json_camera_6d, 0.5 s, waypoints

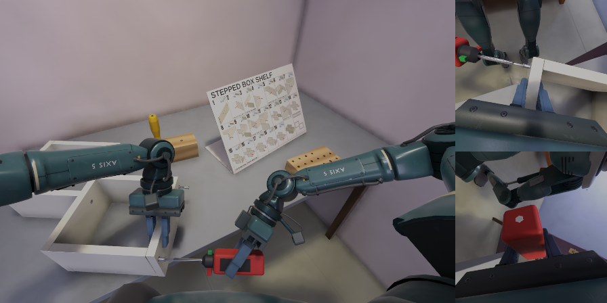R 9 250 466, -56 82 -8, -3 -12 -99, 42. L -160 208 496, -3 98 18, -100 -3 3, 18. Base. Head -22 42. Camera 579, 0 -74 -67
{"right": {"position": [0.009, 0.250, 0.466], "rotation": [0.826, 0.555, -0.096, -0.034, -0.121, -0.992], "gripper": 0.042}, "left": {"position": [-0.160, 0.208, 0.496], "rotation": [-0.039, 0.180, -0.983, -0.999, -0.035, 0.033], "gripper": 0.018}, "base": [0.000, 0.000, 0.000], "head": [-0.382, 0.733]}

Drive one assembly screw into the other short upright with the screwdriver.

{"right": {"position": [0.002, 0.251, 0.465], "rotation": [0.827, 0.551, -0.115, -0.043, -0.143, -0.989], "gripper": 0.032}, "left": {"position": [-0.154, 0.208, 0.496], "rotation": [-0.027, 0.181, -0.983, -1.000, -0.005, 0.027], "gripper": 0.000}, "base": [0.000, 0.000, 0.000], "head": [-0.382, 0.733]}
